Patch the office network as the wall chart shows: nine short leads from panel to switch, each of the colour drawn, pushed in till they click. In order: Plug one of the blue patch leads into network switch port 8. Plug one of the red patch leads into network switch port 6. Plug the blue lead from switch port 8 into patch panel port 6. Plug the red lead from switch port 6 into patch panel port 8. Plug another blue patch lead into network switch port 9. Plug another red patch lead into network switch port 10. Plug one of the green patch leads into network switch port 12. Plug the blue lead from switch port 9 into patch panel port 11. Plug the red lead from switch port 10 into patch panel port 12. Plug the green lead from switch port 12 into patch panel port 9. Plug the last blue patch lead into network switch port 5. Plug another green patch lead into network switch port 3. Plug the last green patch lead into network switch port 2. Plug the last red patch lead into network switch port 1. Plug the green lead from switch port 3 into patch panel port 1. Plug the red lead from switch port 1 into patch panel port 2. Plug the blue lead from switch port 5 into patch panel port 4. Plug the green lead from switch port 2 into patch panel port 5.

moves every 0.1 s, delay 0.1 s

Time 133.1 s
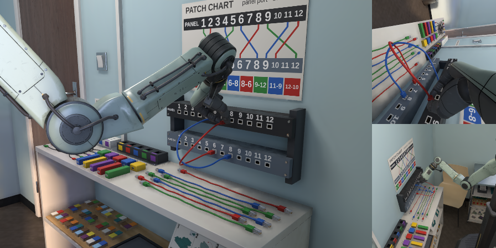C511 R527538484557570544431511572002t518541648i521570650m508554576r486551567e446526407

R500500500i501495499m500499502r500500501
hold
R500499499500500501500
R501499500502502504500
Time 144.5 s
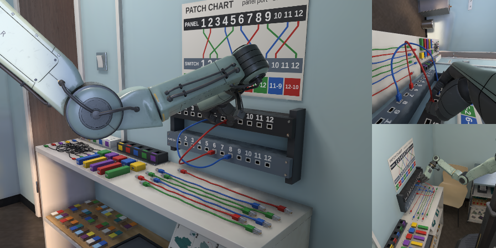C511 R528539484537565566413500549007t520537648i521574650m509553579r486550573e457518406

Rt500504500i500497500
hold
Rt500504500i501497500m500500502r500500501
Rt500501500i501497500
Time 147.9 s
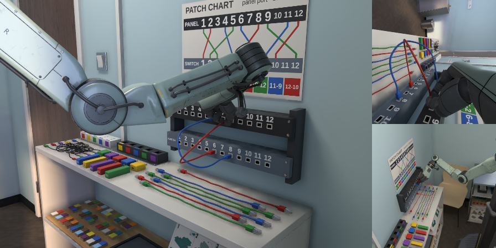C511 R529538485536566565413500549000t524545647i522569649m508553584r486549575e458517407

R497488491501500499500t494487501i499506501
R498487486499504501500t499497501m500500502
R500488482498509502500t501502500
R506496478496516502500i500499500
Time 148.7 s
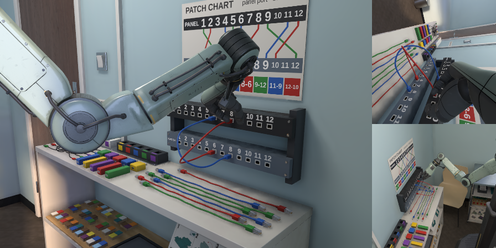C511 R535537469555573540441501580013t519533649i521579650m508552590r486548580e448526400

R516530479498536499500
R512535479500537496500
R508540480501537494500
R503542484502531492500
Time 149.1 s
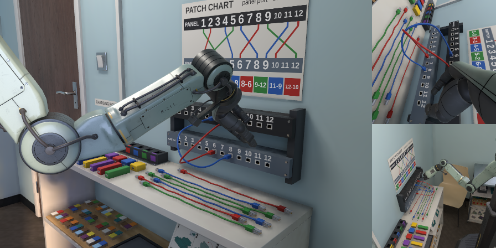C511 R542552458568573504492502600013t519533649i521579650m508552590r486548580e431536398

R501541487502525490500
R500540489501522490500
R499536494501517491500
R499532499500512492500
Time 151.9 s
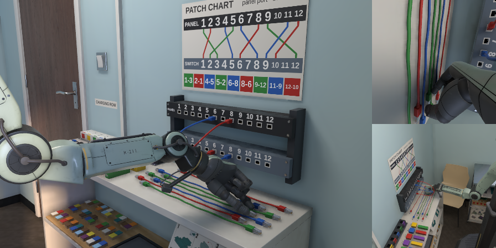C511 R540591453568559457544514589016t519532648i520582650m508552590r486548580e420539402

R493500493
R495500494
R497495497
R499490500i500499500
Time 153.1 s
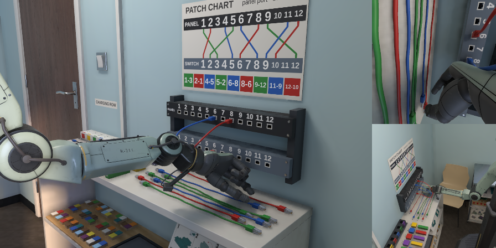C511 R543586465576554465545494589016t519532648i520581650m508552590r486548580e421538405

R500500500501500500500
hold
hold
R502502499500497500500t500501500i500498500
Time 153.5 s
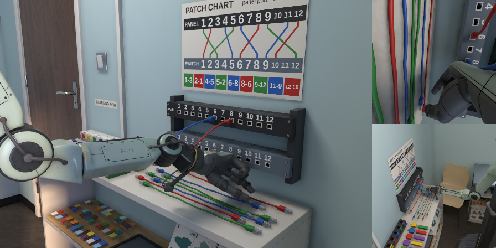C511 R543586465577555466545493589016t519532648i520581650m508552590r486548580e421538405

R505505498500495500500
R508508497500494499500t501505499i501494499m500500497r500500498
R509510496500493499500t500502500i500499500m500501500r500500501
R507511496500495500500t500503499i500497499m500500499r500500499
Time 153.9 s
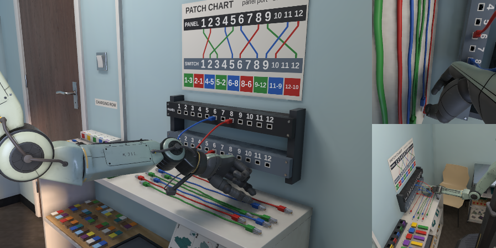C511 R546589465579554472538493592011t519534648i521577650m508552588r486549579e423538404

R505510496500498500500t500499501i499501501m500500502r500500501
R502508498t500501500i500499500m500500501
R500505499t501504499i501495499m500500498r500500498
R500502500t500499500i500501500m500501500r500500501
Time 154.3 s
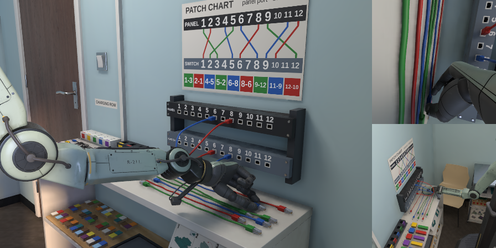C511 R548593464580554474535493594011t519535648i521577650m508552589r486548579e424537404

Rm500500501r500500501
Rt501497501
hold
Rt502499501i500498500
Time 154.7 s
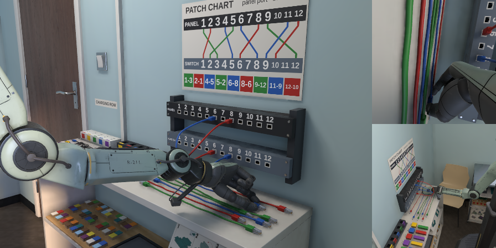C511 R548593464580554474535493594011t518535648i521578650m508552590r486548580e424537404

Rt501504501i500495500
Ri500495500
Rt502505500i501494500
Rt502507500i501494500
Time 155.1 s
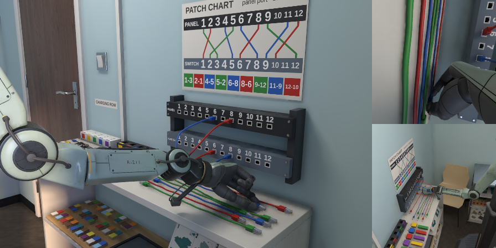C511 R548593464580554474535493593006t518538649i521573650m508552590r486549580e424537404

Ri501494500
Rt502504499i500496499m500500499r500500499
Rt502509497i501492497m500500497r500500497
Rt503514495i502487495m500499496r500500496
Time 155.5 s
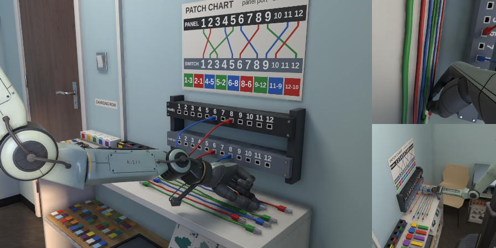C511 R548593464580554474535493593003t518540649i521571651m508552589r486549579e424537404

Rt503515495i502487495m500500496
Rt503515495i503486495m500500496r500500497
Rm500500496r500500497
Ri502486496m500500496r500500497
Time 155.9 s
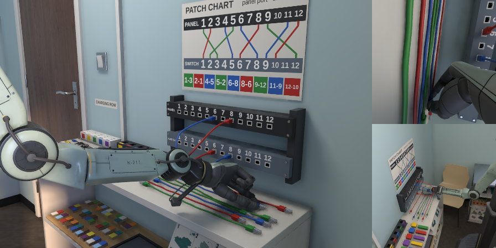C511 R548593464580554474535493593001t518541648i522570650m508552584r487549575e424537404

Rm500500496r500501497
Rm500500496r500501497
hold
Rm500500497r500501497
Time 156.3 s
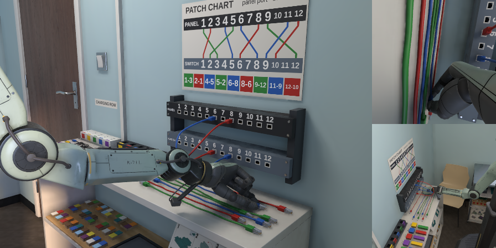C511 R548593464580554474535493593001t518541648i521569650m508552579r486550571e424537404

R500498499
R500495498m500501498r500501497
R500491493t503511497i502491497m500501498r500501498
R500488487500499501500t503508498i501495498m500501499r500501499
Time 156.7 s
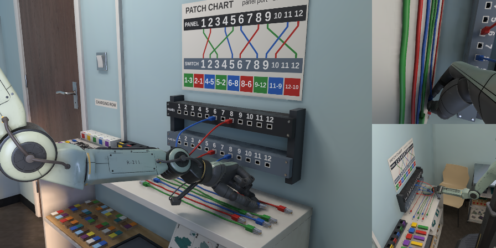C511 R548591462580554474535493593002t518541648i522569650m508553576r486551568e423538403

R500486483499498503500
R500485483499497504500m500500501r500500501
R498486485499496505500i501493498
R497485490498493506500t502509498i501491498
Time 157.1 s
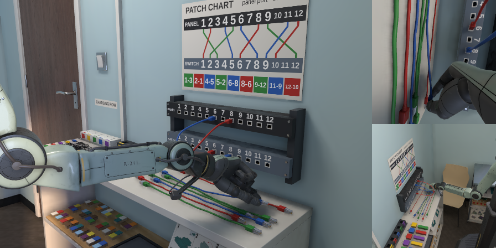C511 R547585455578558477531496595002t518541649i522570650m508554577r486551568e420540398

R496483494498490507500t502511497i501490497
R495482498498487508500t502512497i501488496m500501499r500500499
R494481502498482508500t503514496i502488496
R493480506498477508500t503516495i502487495
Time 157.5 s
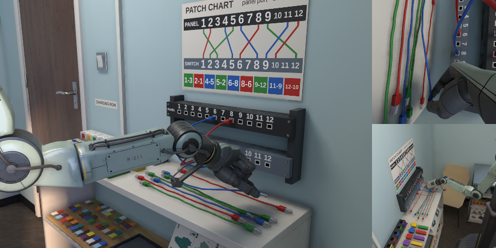C511 R544578455575566491511502599002t518540649i522569650m508554576r486551568e423539396

R493481508499474507500
R494483509501471505500
R495486509503470503500r500501500
R496490509505469502500
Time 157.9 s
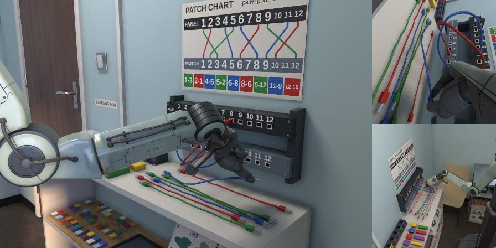C511 R541571460568570522469500595002t518541649i522569650m508554576r486551567e433535395

R495493509506469500500
R494494509508470498500
R492496510511472497500
R489497512511476496500
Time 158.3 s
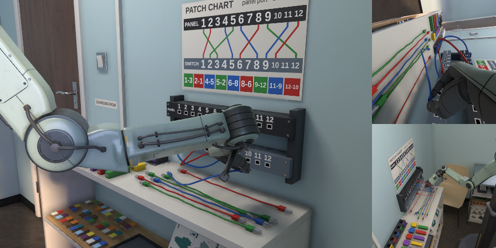C511 R537567466552563558430492571002t518541648i522569650m508554576r486552567e447528395

R487498516510481496500
R488499518508486497500
R491499516504492499500t503511497i501491497
R496499513501497500500t503507499i501495499
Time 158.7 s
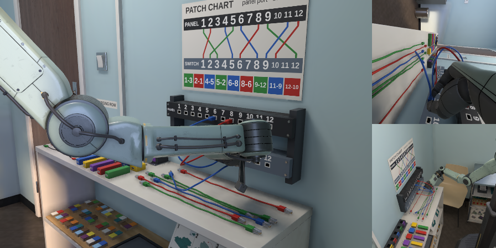C511 R532566474541553575416489554002t518541649i522569650m508554576r486552567e454523397

R500500508500499500500m500499501r500499501
R502500504t503508498
Rt502508498
hold
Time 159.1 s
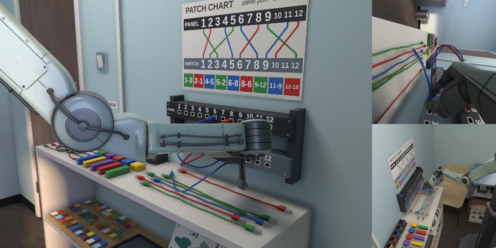C511 R532566476540553575416489553002t519541649i522570650m508553577r486551568e455522398

hold
R500500501499499501500
R501499501497499502500
R501498501496499502500
R501498502496499501500
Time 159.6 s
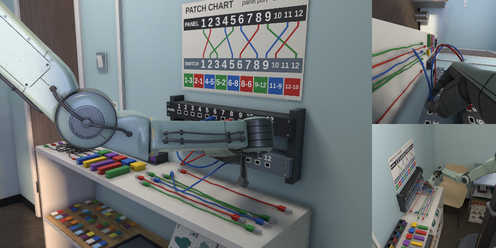C511 R532566477538556574415489552002t519541649i522570650m508553577r486551568e456520399

R501499502497499501500
R501500502
R502500502
R503500502
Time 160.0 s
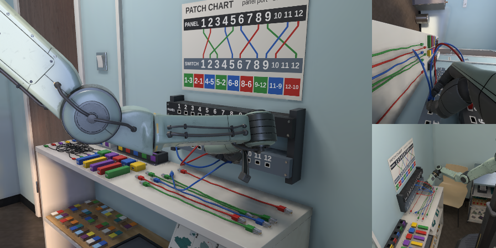C511 R533566478537558572415489552002t519541649i522570650m508553577r486551568e458519400

R503499503
R503499503
R503500503
R503500503
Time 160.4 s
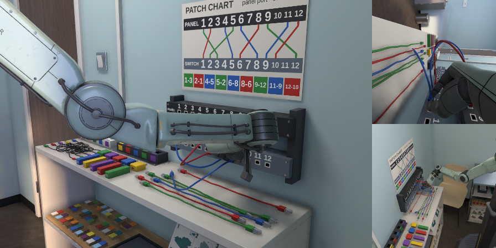C511 R534566479537558573415489552002t519541649i522570650m508553577r486551568e460517401

R503500503
R502500502i501492498m500500501r500500501
R501499502
R501500501t500508498i501491497
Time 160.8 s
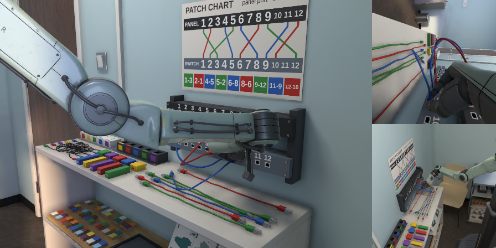C511 R535566479537558573415489552001t520541649i522570651m508553577r486551569e461515402

R501500501t500510497i501489496m500500499r500500499
Rt500511497i502488496
Rt500513496i502487496
Rt500514495i502486495
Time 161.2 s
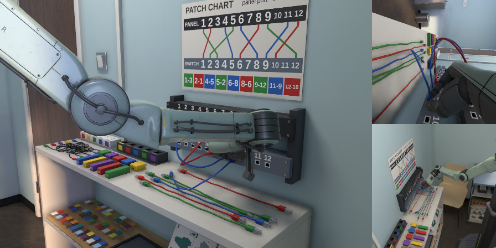C511 R535566479537558572415489552001t519542649i522569650m508553577r486551568e461515402

Rt501515495m500501499r500501499
hold
hold
hold
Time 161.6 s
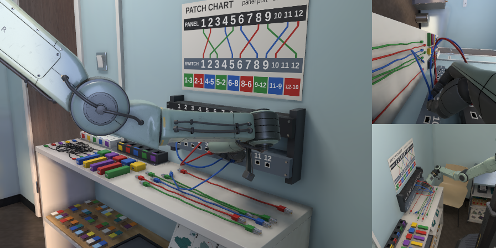C511 R535566479537558572415489552001t519542648i521569650m509554576r486552567e461515402

hold
hold
hold
hold
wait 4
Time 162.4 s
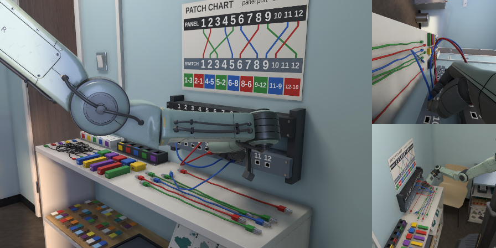C511 R535566479537558572415489552001t519542648i521569650m509555576r486552567e461515402

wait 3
R498500499
R495500496
R494500494t501512497i502487496
R494500494t501508498i502491497
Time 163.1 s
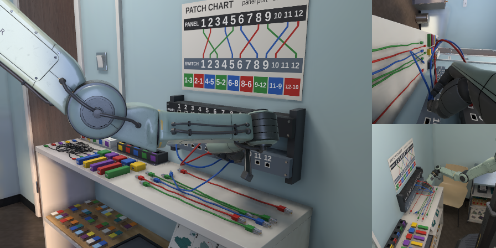C511 R534566478537558572415489552001t518542648i521569650m509555576r486552567e459518401

R496500496t501506499i501493498
Rt502507498m500499501r500499501
hold
Rm500499502
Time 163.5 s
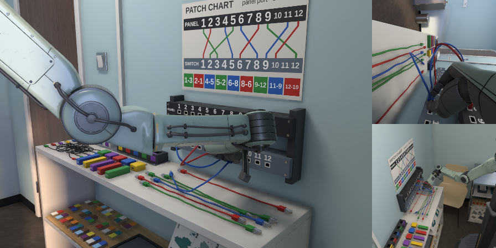C511 R533566477537558572415489552002t519541649i521570650m509554576r486551568e458519400

hold
hold
R501500501498502502500
R503499502497504505500
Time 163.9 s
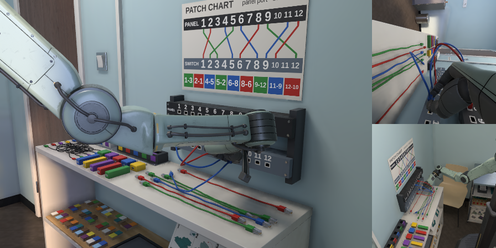C511 R533566477537559571416489553001t519541649i521570650m509553578r486551568e458519400

R503499503496504506500
R502499502496504506500
R501499501
hold
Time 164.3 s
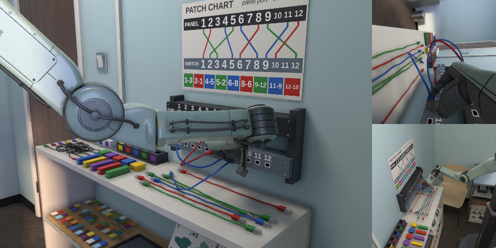C511 R534566478536566567420485558001t519541649i521570650m509553578r486551568e459518401

hold
R501500502500502499500
R501500503501503499500
R501500503501502499500
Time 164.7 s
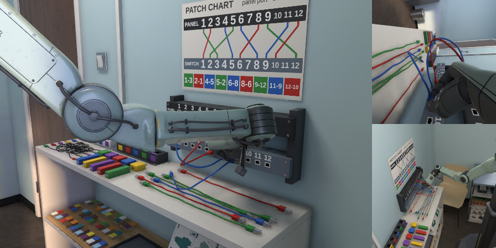C511 R534566479538565566421485560001t519541649i521570650m509553578r486551568e457519401

R502500503
R503500503
R503499502
R503499503t501508498i501492498r500500501
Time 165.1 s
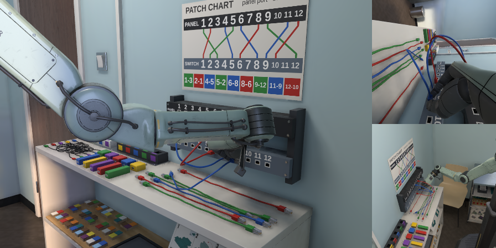C511 R535566480539564566421485560001t519541649i521570650m509553578r486551568e458518402

R504500504t501509498i502491497m500500499
Rt501511497i502489496m500501499r500500499
Rt500512497i502487496m500501498
Rt501513496i502486495
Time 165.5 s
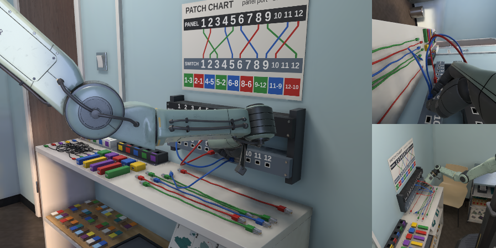C511 R535565480538565566421485560000t520543648i522570650m509554577r486551568e459517402

Rt500514496i502484495r500501500
hold
R502501502
R501501500
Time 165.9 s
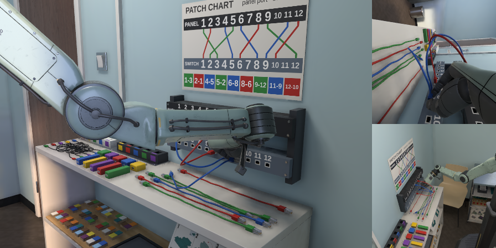C511 R535565480538565566421485560000t520543648i521571651m509554576r486552568e459518402

R498501497
R496501496
R495500495t501512496i502486495r500500499
R496500496t501508498i501490497
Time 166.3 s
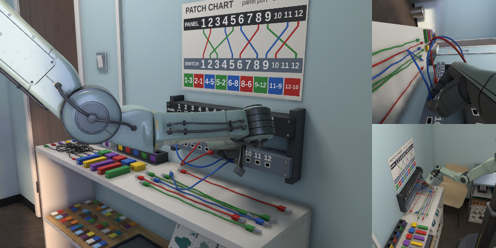C511 R534566479539564566421486560001t519542649i521570651m509554576r486552568e456520401

R498500498t501507498i501492498r500499500
Rm500500501r500499501
hold
Rm500499502r500500501
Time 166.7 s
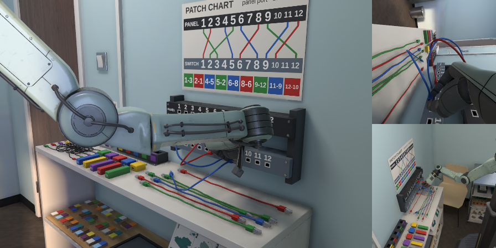C511 R534566478539564566421486560001t519542649i521570651m509554576r486551568e456520401

R500500500502500498500
R500500499504501495500
R499501499507502492500
R499502499509503489500
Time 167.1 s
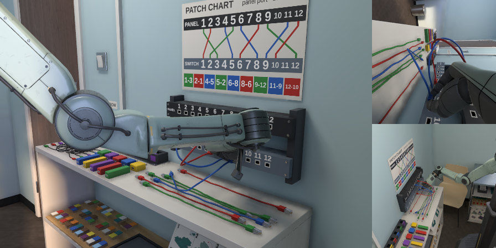C511 R534566478544558569421487560001t519542649i521570651m509553578r486551568e453523399

R499502499508502491500t501508498i501490497
R499501499506501494500
R500501500504501496500i501491497
hold
